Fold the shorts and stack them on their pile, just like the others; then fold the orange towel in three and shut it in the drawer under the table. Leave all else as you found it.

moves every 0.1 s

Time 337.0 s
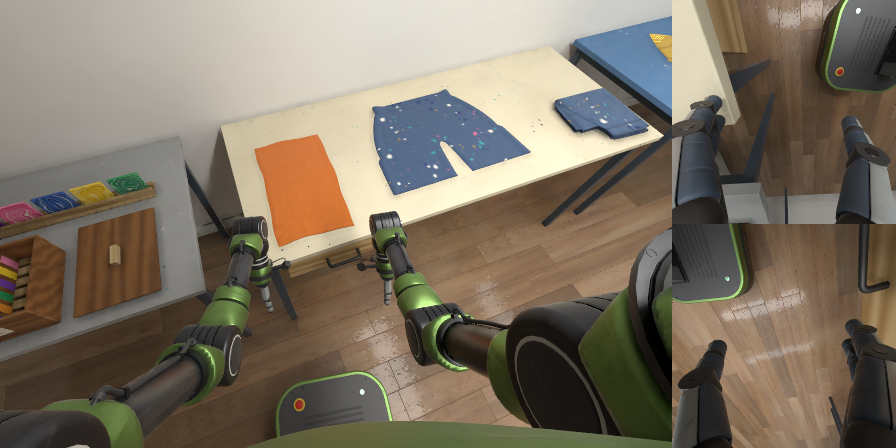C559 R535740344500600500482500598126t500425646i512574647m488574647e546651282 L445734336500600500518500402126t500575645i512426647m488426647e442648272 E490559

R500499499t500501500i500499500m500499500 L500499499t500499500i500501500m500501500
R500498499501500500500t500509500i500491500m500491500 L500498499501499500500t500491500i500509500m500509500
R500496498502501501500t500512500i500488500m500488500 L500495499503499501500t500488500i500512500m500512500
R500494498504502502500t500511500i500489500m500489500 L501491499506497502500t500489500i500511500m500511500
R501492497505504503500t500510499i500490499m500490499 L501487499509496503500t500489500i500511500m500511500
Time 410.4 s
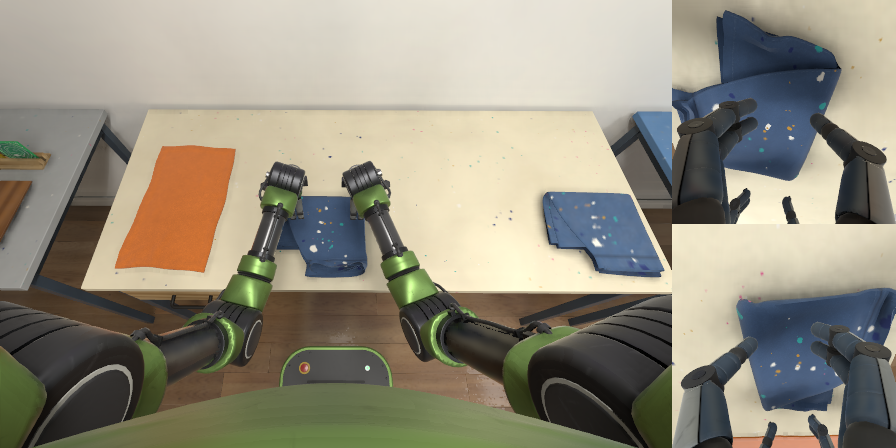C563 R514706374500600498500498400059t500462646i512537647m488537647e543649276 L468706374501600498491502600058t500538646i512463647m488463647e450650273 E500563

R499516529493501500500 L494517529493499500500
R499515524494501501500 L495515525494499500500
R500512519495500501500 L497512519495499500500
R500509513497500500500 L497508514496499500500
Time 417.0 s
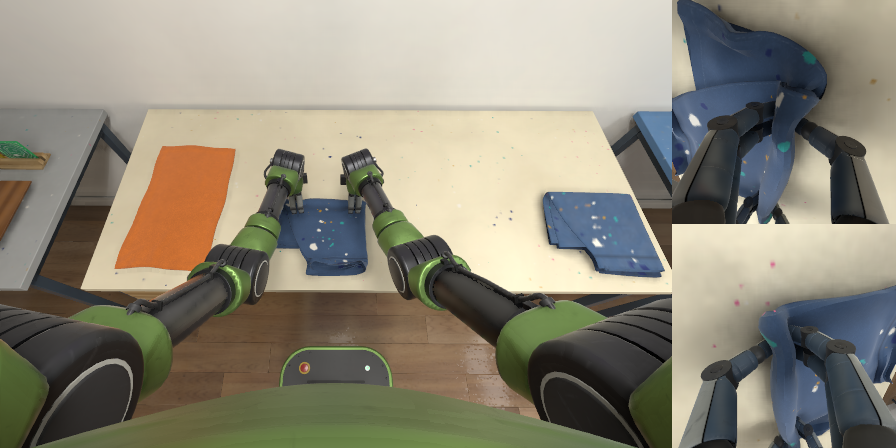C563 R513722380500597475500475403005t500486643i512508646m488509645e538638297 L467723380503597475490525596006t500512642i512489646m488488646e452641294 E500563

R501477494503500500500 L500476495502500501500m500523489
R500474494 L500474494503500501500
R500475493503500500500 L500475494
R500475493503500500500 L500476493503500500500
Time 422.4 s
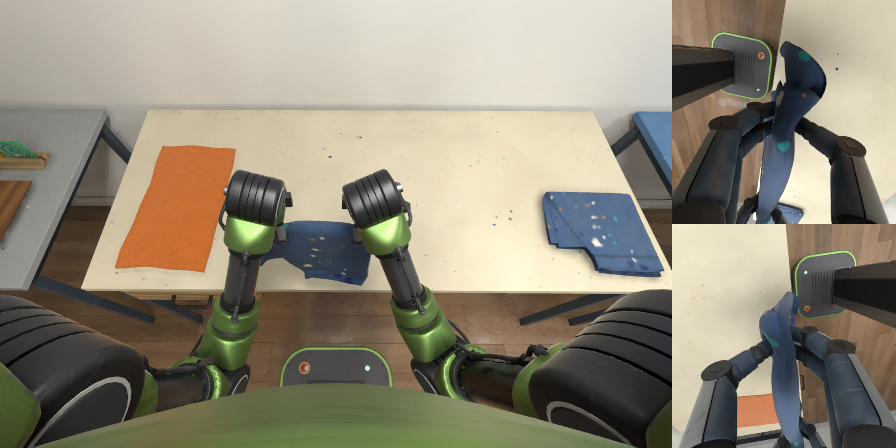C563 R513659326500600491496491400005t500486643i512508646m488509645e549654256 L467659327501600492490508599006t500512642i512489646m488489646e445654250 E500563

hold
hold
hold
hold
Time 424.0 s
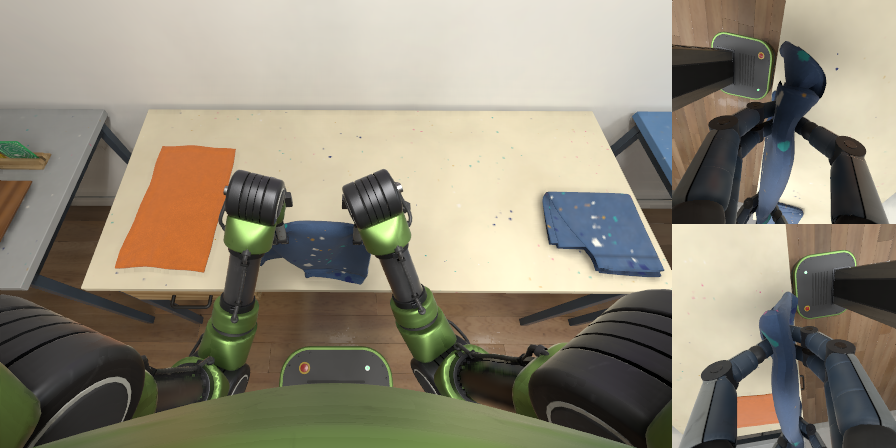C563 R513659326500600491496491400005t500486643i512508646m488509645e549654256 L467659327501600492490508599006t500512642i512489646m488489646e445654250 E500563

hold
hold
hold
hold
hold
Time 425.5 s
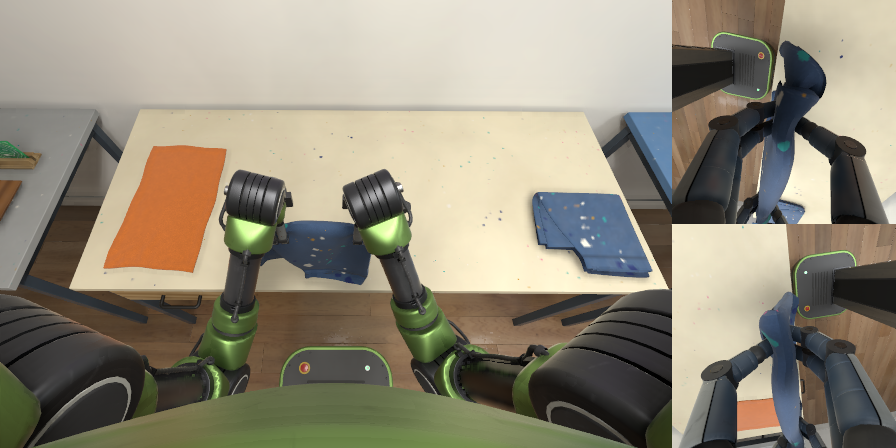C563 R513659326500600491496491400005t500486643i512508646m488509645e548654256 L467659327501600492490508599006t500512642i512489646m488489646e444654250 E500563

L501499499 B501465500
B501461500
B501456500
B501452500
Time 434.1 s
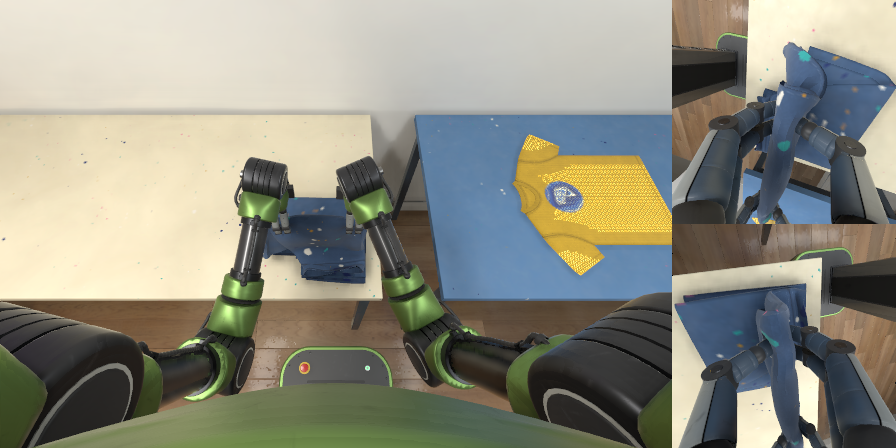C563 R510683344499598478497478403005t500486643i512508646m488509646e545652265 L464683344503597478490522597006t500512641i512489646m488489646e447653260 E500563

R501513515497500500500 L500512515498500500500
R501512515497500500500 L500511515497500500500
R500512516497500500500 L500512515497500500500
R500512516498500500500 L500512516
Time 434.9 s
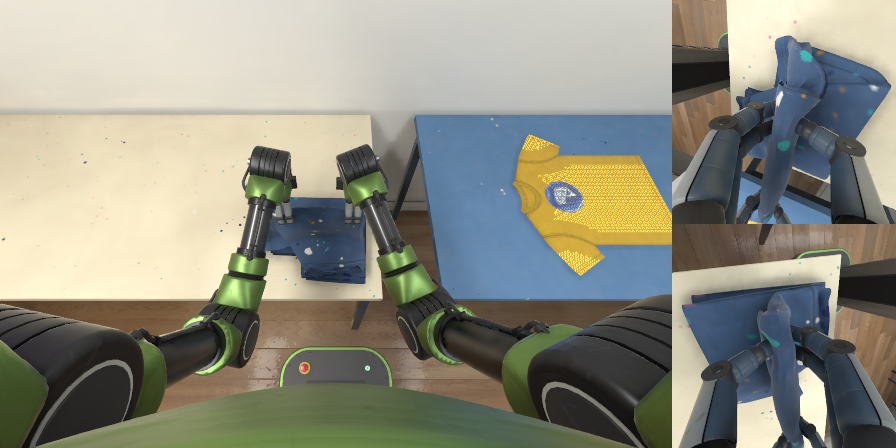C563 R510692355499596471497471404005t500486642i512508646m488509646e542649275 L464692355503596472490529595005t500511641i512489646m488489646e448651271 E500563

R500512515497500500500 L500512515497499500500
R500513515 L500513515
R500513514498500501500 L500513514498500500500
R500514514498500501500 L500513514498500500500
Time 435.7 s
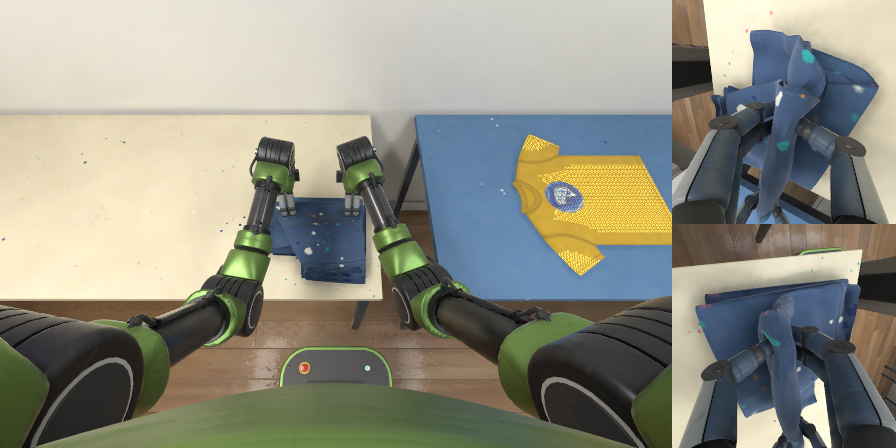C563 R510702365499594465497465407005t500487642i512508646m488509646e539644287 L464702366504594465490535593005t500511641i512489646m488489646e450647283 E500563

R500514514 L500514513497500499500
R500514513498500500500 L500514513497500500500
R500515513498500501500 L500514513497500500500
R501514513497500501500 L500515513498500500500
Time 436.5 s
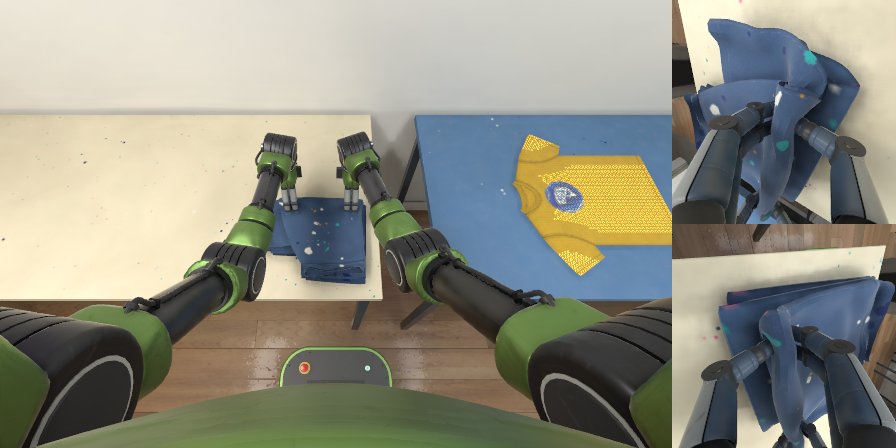C563 R510712375499591458497458409005t500487642i512508646m488509646e536634302 L464712375504591459490542590005t500511641i512489646m488489646e451639297 E500563

R500511508 L500511509498500499500
R501508506499500500500 L500509506
R501507503 L500508503499500500500
hold
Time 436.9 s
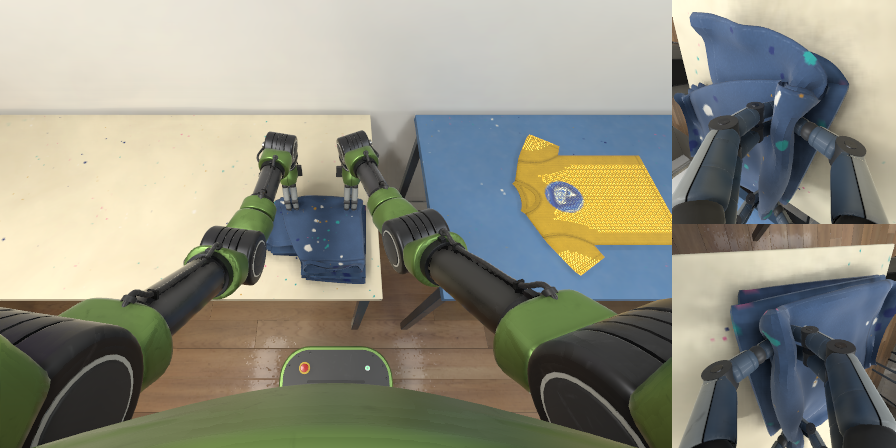C563 R509715378499590456497456410005t500487642i512508646m488509646e535629308 L464716378505590457491543590005t500511641i512489646m488489646e452635303 E500563

R501503499500500500500
hold
R502502498
hold
hold
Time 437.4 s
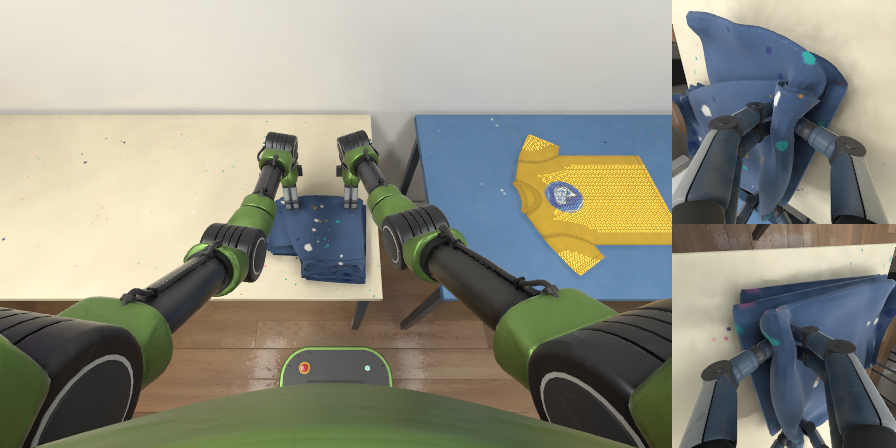C563 R509716378498590456497456410005t500487642i512508646m488509646e534628309 L464716378505590457491544590005t500511641i512489646m488489646e452635304 E500563

R501503500503500500500t500520490i500480490m500482491 L499501501503500501500t500484492i500519490m500519490
R501503502506500499500t500503498i500499497m500500498 L499501502505500501500t500499500i500502497m500502497
R501502502508500499500t500483503i500520500m500520501 L499501503508500501500t500520504i500482500m500482500
R501501501509500499500t500475503i500526500m500527501 L500500502509500501500t500527504i500475500m500476500
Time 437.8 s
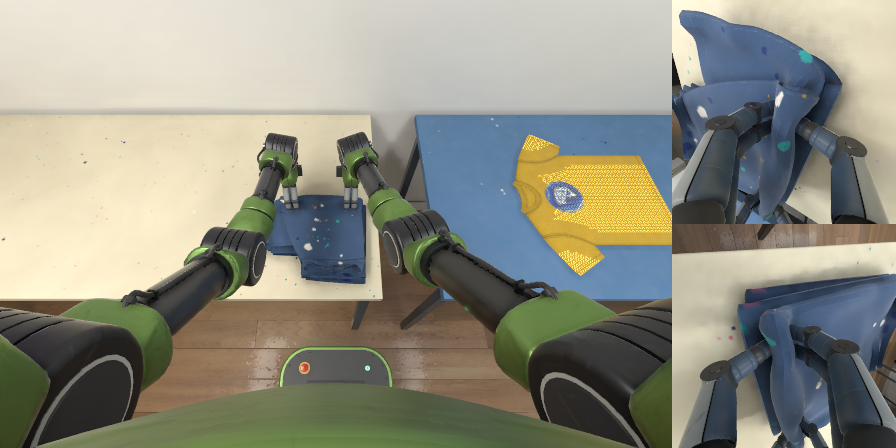C563 R510716379499591459497459409008t500486642i512511646m488512645e535630307 L464716379505591460490540591009t500512641i512487646m488486646e451636302 E500563

R501499501509500500500t500474503i500529501m500528501 L500500501509500501500t500528503i500474500m500474500
R501499501509500500500t500477501i500518500m500516500 L500498502509500501500t500518501i500484500m500484500
R501500501509500500500t500481501i500507500m500505500 L500499501509500501500t500512501i500495500m500494500
R500499502509500500500t500494500i500500499 L500498502509500501500t500506500m500500501
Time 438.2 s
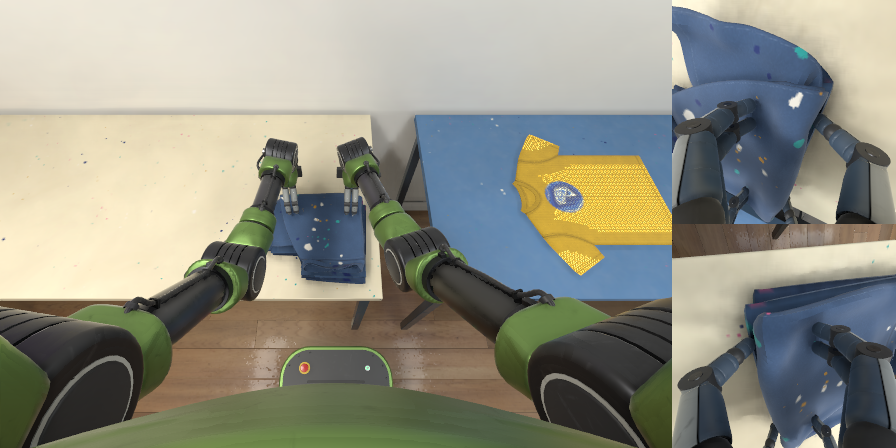C563 R510716380499595469497469405063t500459645i512538647m488539647e536636301 L464716380503595470490531595062t500541645i512462646m488462646e451640296 E500563

R500497502509500500500t500504500i500498500 L500497502509500501500t500498500
R500497502509500500500t500507500m500499500 L500497502509500501500t500495500
R501497502509500499500t500506500 L500497502509500501500t500494500m500501500
R500497502509500499500 L500497502509500501500
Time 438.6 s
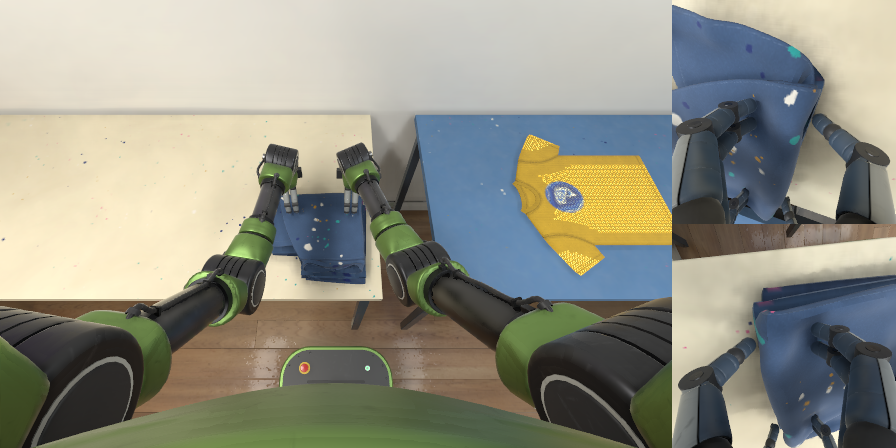C563 R510716382499598480497480402060t500460645i512537646m488538647e537639295 L463716382502598481490519598061t500540645i512462646m488462647e451643290 E500563

R500497502509500499500 L500497502509500501500
R500497502509500500500 L500497502509500501500
R501496502510500500500 L500497502509500501500
R501497501509500500500 L500497502509500501500
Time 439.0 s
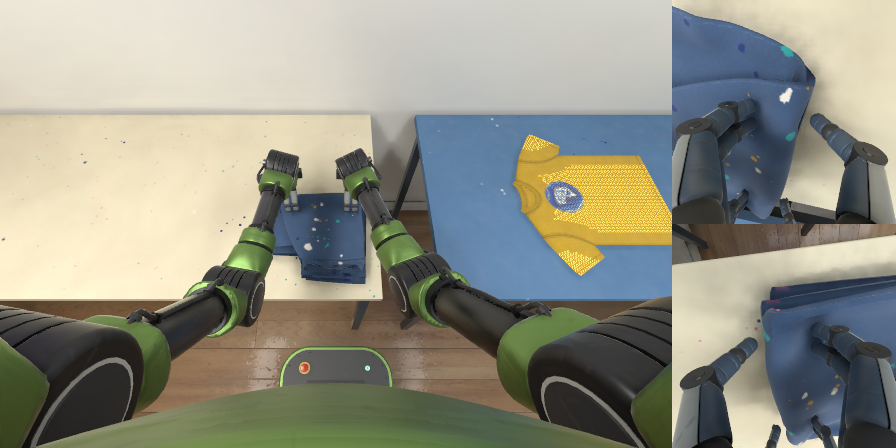C563 R510715383500600491497491400059t500461645i512537647m488538647e538642290 L463715383501600491489509599059t500538645i512462646m488463647e450646286 E500563

R500497501 L500497501
R500498501503500500500 L500498501
hold
hold
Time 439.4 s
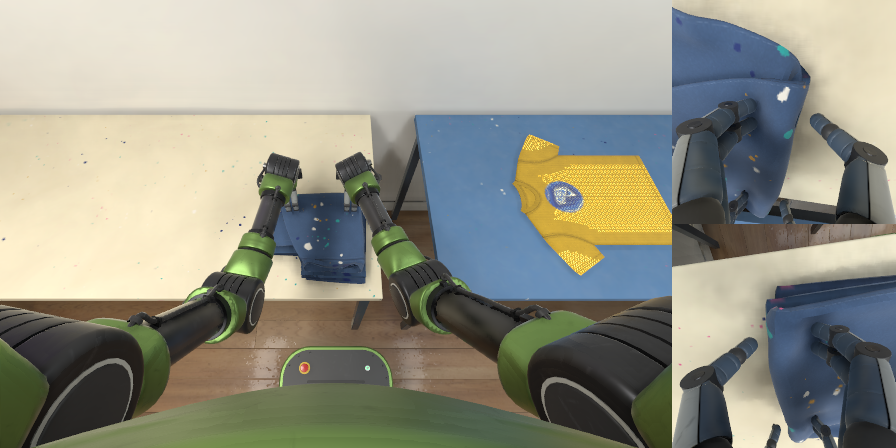C563 R510714384500600496497496400059t500461645i512537647m488538647e539644288 L463715384500600496489504599059t500538645i512462646m488463647e450646284 E500563

hold
hold
hold
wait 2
R500497499t500508500i500492500m500492500 L500497499t500492500i500508500m500509500
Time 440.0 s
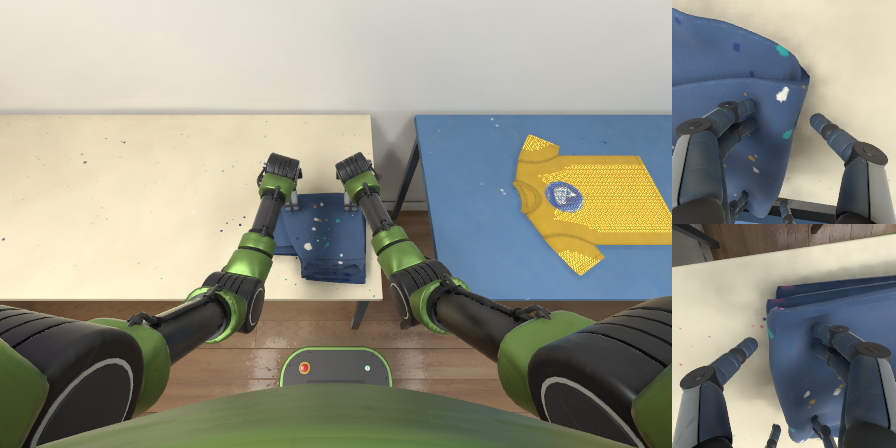C563 R510714384500600496497496400059t500462645i512537647m488537647e539644288 L463715384500600496489504599058t500538645i512462646m488463647e450646284 E500563

R500494499t500512500i500488500m500488500 L500494499t500488500i500512500m500512500
R500489499t500512500i500488500m500488500 L500490499t500488500i500512500m500512500
R500486498t500512500i500488500m500487500 L500487498t500488500i500512500m500513500
R500483497t500512500i500488500m500487500 L500483498t500488500i500512500m500513500
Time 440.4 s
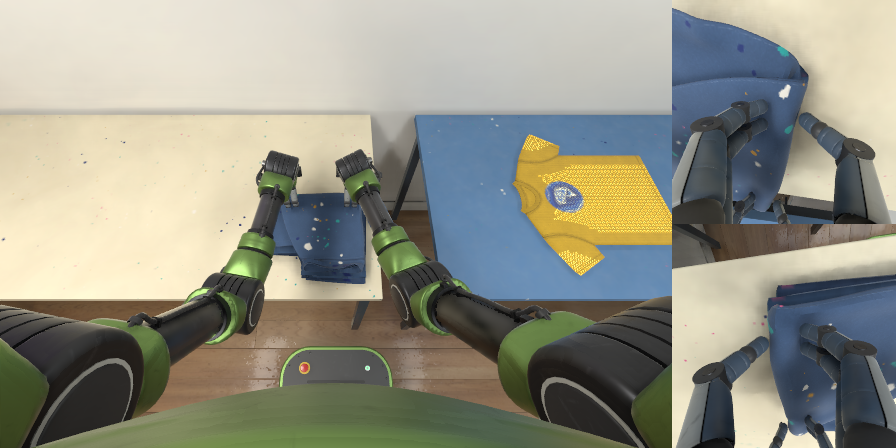C563 R510712384500600496497496400034t500474645i512525647m488525647e539644287 L463712384500600496489504599034t500525645i512474647m488475647e450647283 E500563

R500482497t500503499i500497499m500497499 L501482498t500498500i500502500m500502499
R501484497t500513496i500489497m500490497 L501483497t500491497i500507498m500507497
R501487496t500503500i500498500m500498500 L501487496t500497500i500504500m500504500
R501491493t500512496i500491497m500490497 L502491493
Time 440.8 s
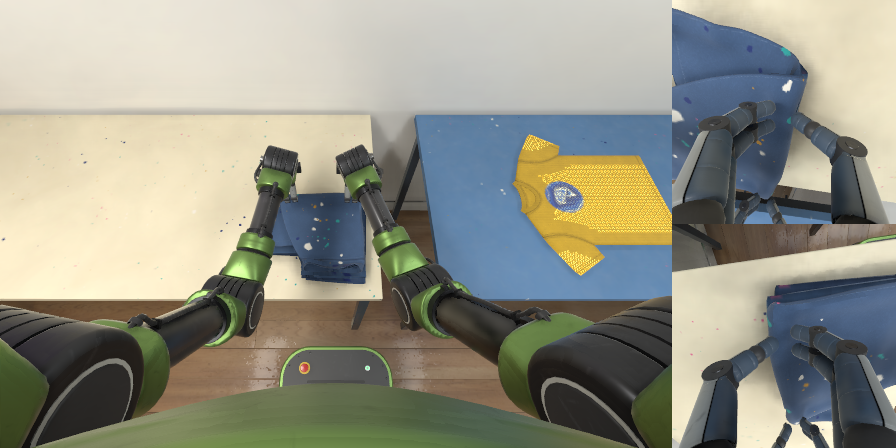C563 R510706383500600496497496400013t500485644i512516646m488515646e539644286 L463706383500600496489504599016t500516644i512483646m488484646e450647282 E500563

R501495490499501500500t500498502i500500501m500500501 L504494490499501500500t500499501i500503501m500502501
R501497484t500504499i500496499m500496499 L507496484499503500500t500492497i500507498m500506498
R502498479498501500500t500511495i500491497m500491497 L510497478499504500500t500499500i500501500m500501500
R503498473498501500500t500500501i500501501m500500501 L513498473498504500500t500501501
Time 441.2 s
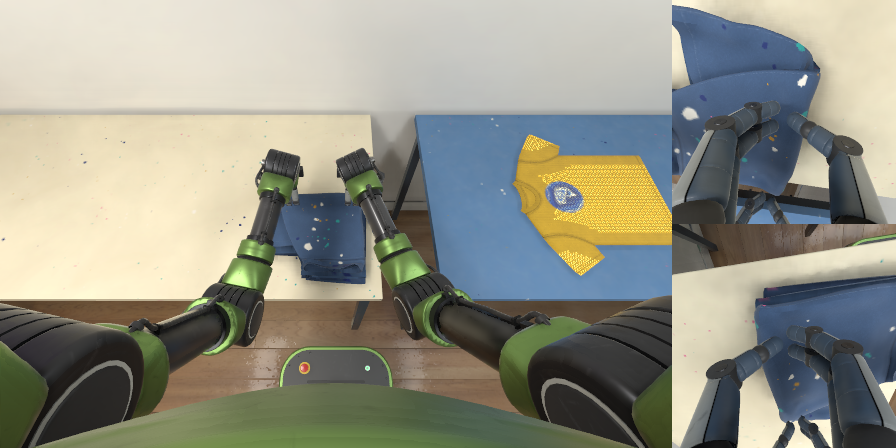C563 R510705378500600495496495400000t500493641i512509644m488509644e540646282 L466705378500600496492504600009t500513644i512487646m488487646e450648278 E500563

R504498470498501500500t500494503i500503502m500504502 L515498469498504500500i500498501
R504498467498501500500 L517498467498504499500
R504499466498501500500 L518498465498504499500
R504499466498501500500 L517498465498503500500
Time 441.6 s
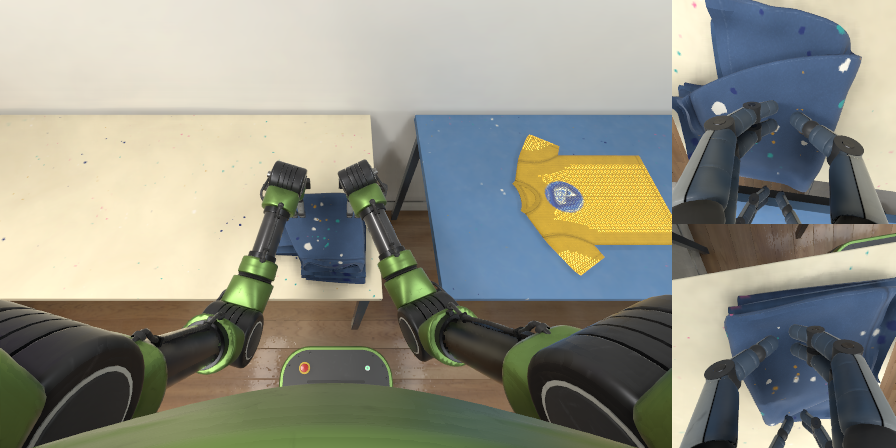C563 R512705369500600493495493400012t500485645i512514646m488514646e543650274 L471705368500600494497506600013t500515646i512485647m488486647e450651271 E500563

R503499467498501500500 L516499466498503500500
R503500468 L514500468498503500500
R502501470499501500500 L512501470
R502503469499501500500 L511503470
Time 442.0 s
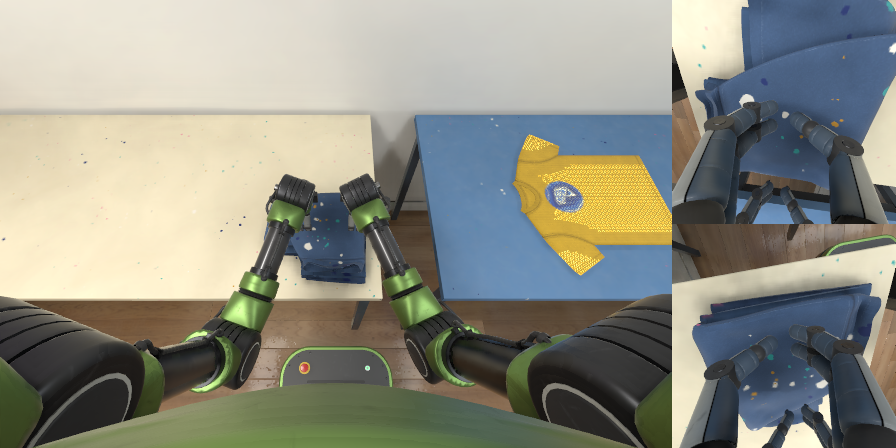C563 R513705357499600492494492401013t500484646i512514646m488515647e546652266 L476705357500600491500509600013t500515646i512485647m488486647e449653263 E500563

R502504469 L510505469
R502506469 L510507469
R502508471 L509508470
R502510474 L508509474
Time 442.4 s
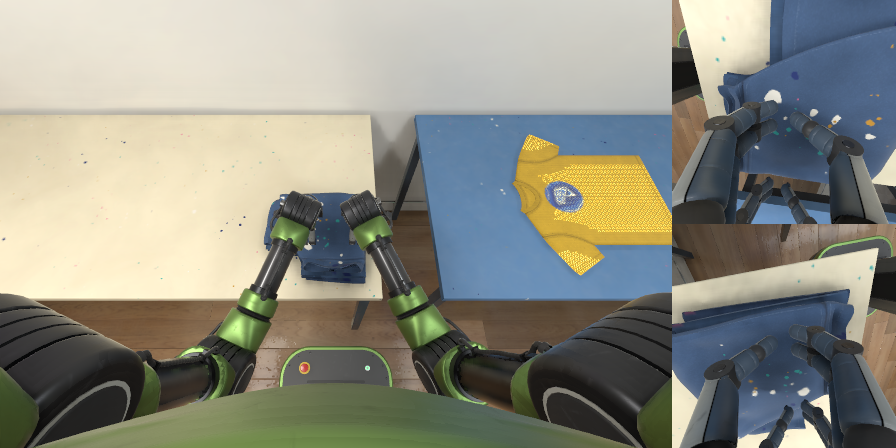C563 R513707347500600491493491401013t500484646i512514646m488515647e549654257 L479707347500600491500509600013t500515646i512485647m488486647e447654255 E500563

R501511478 L506510478
R501511483 L504511483
R500511488 L502512488
R500513491 L500513491
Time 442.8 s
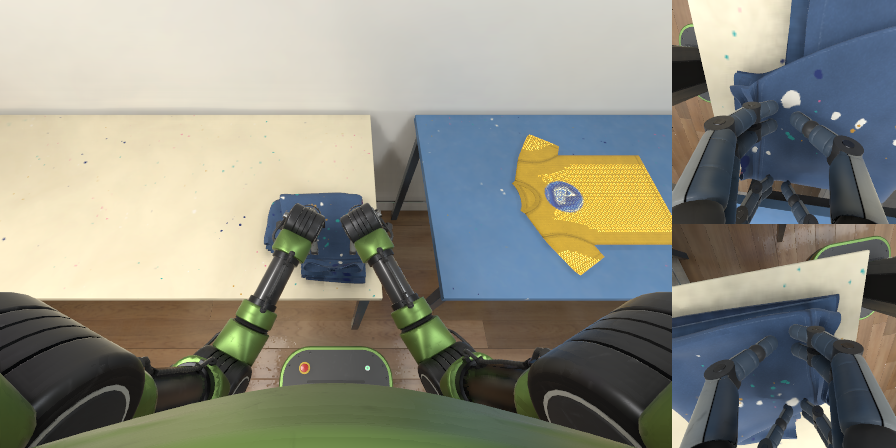C563 R514711342500600491493491401013t500484646i512514646m488515647e552654252 L481711341500600491500509600013t500515646i512485647m488486647e445654250 E500563

R500514493 L500514493
R500514495 L500514495
R500513496 L500512496
R500510497 L500510498
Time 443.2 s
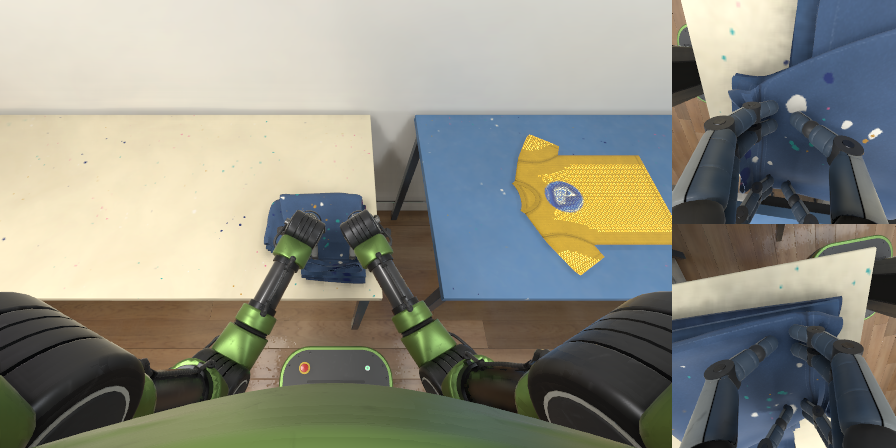C563 R513716340500600491493491401013t500484646i512514646m488515647e552654251 L481716340500600491500509600013t500515646i512485647m488486647e444654249 E500563

R500507498 L500508498
R500505498
hold
hold
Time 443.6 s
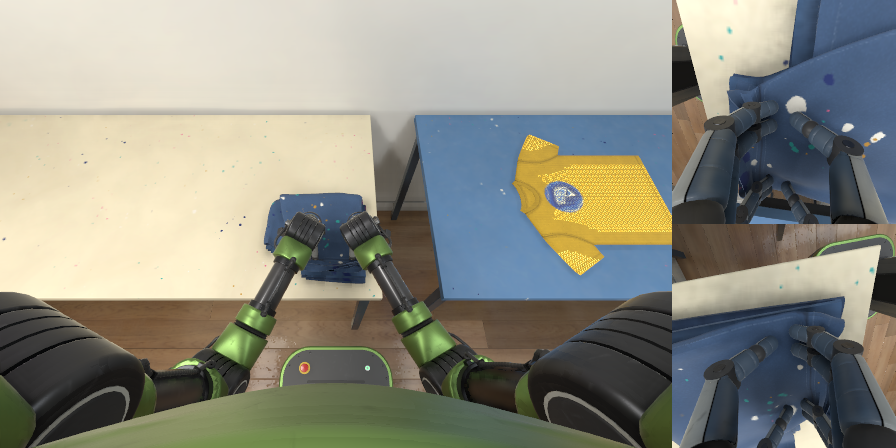C563 R513717340500600492493492401013t500485645i512514646m488515647e552654251 L481717340500600492500508600012t500515645i512485647m488486647e444654249 E500563

R500502496t500495500i500506500m500505500 L500502496t500505500i500496500m500496500
R500502494t500485500i500516500m500515500 L500502494t500516500i500486500m500487500
R500502493t500473499i500527499m500526499 L500502493t500527500i500475499m500479500
R500501493t500463498i500537498m500536498 L500501493t500538498i500464498m500468499
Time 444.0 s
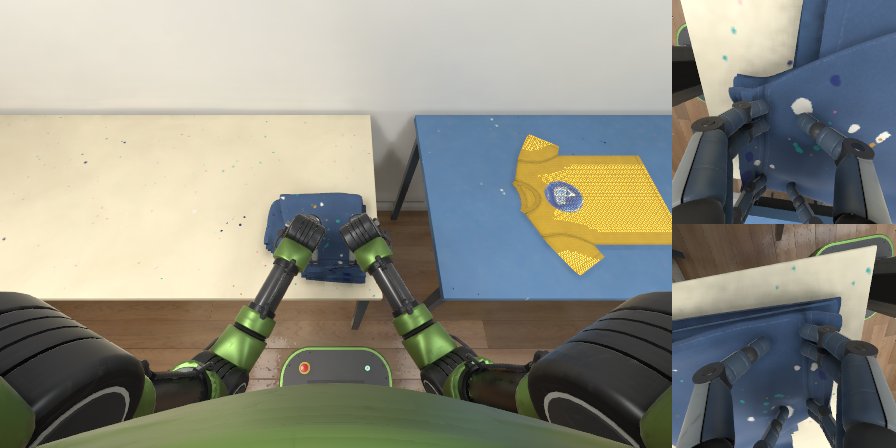C563 R513717339499600492493491401042t500471644i512530646m488530646e553654250 L481717339500600492500508600037t500526644i512471646m488473647e444654249 E500563

R500501494t500463498i500535497m500533497 L500501495t500538498i500466497m500469498
R500501496t500470497i500527497m500525497 L500502496t500533496i500474496m500474497
R500501497i500503500m500503500 L500502497t500523497i500495500m500493499
R500501497t500506501i500490502m500491502 L499501497t500514498i500508502m500505501
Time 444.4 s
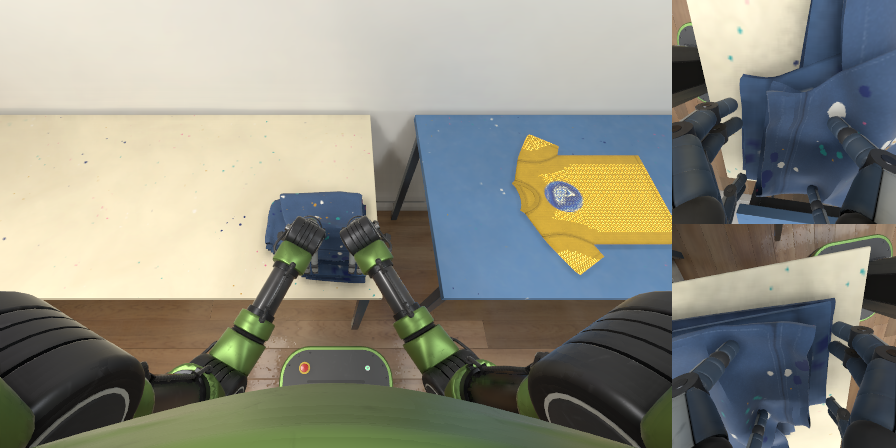C563 R513717338499600492493492401098t500440642i512556644m488555644e553654249 L481717337500600492500508600096t500559642i512444644m488447645e443654247 E500563

R500500496500500500500t500526501i500478502m500479502 L499501496500499500500t500507500i500512503m500509502
R500500495501500500500t500512503i500491502m500492502 L499500496t500501502i500509502
R500501494t500509502i500495501m500495501 L500500495501500500500t500497503i500505501
R500501494501500500500t500498502i500502501m500502501 L499501495501500500500t500493503
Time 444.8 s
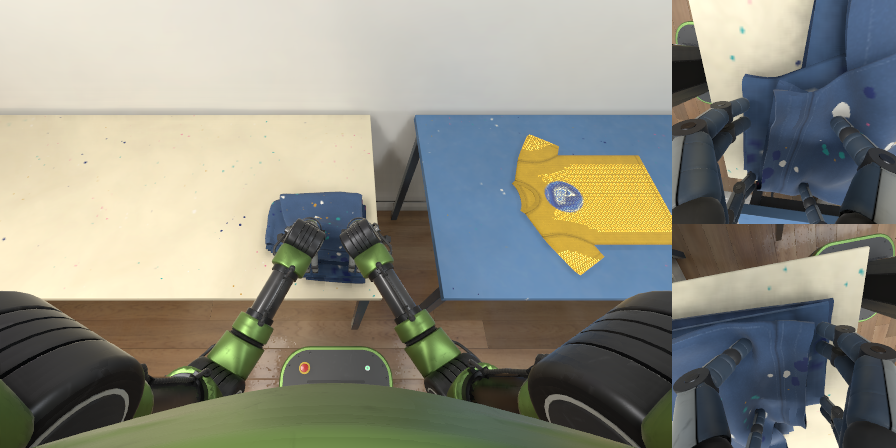C563 R513717336499600493493493400071t500455645i512543646m488543647e554654247 L481717336500600493500507600088t500560643i512455646m488455647e443654245 E500563

R500501494m500501500 L499501494t500490503m500501500
R500501494 L499501494t500489502
R500501494500500500500t500502501 L500501494501500500500t500488502
R500502493501500500500 L500501494t500488501
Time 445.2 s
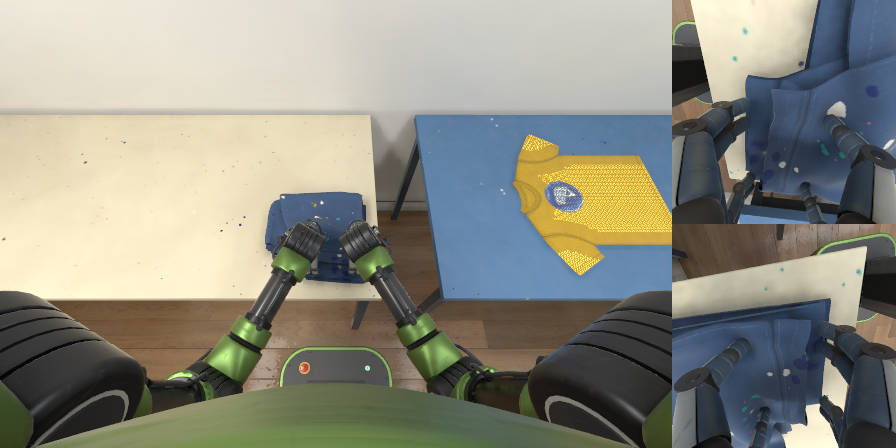C563 R513717335499600495493495400075t500452646i512544647m488544647e555654246 L481717335501600495500505600079t500552646i512456647m488456647e442654244 E500563

R500502493t500504500 L500502493t500489500
R500502493501500500500t500505500 L499502493501500500500t500490500
R500502494501500500500 L499502493t500492500
R500502494501500500500t500505500 L499502494501500501500t500493500
